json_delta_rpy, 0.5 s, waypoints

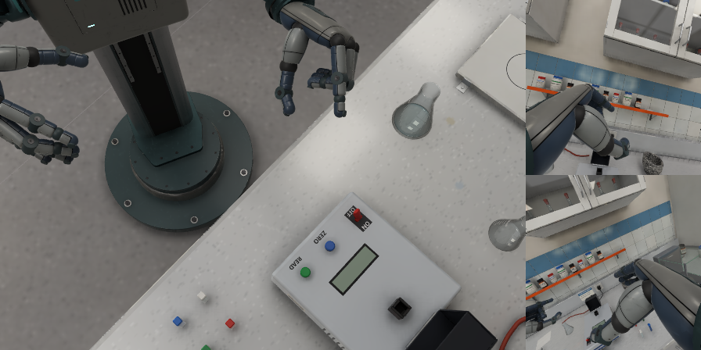R 433 -73 485, 33 84 -43, 94 -30 14, 93, tips 15 -10 122, 21 103 119, 4 105 123, -13 105 119, -28 101 98. L 518 191 433, 82 -44 -37, -58 -64 -51, 33, tips 15 -12 122, 15 -83 123, 7 -37 87, -9 -32 79, -18 -32 71. Camera 770 22 1028, -30 12 -94, 37 93 0

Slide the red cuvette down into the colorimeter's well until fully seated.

{"right": {"position": {"x": 0.1, "y": -0.2, "z": 0.0}, "rotation": {"roll": 0.0, "pitch": 0.0, "yaw": 0.1}}, "left": {"position": {"x": 56.1, "y": -55.5, "z": -102.1}, "rotation": {"roll": 1.6, "pitch": 14.9, "yaw": -4.7}, "grip": 0.11, "thumb": {"thumb_x": 1.0, "thumb_y": -18.2, "thumb_z": -2.9}, "index": {"index_x": 2.1, "index_y": 25.0, "index_z": -2.9}, "middle": {"middle_x": 0.0, "middle_y": 2.0, "middle_z": -4.0}, "ring": {"ring_x": 0.0, "ring_y": 1.0, "ring_z": -4.0}, "little": {"little_x": 1.0, "little_y": 0.0, "little_z": -3.0}}}
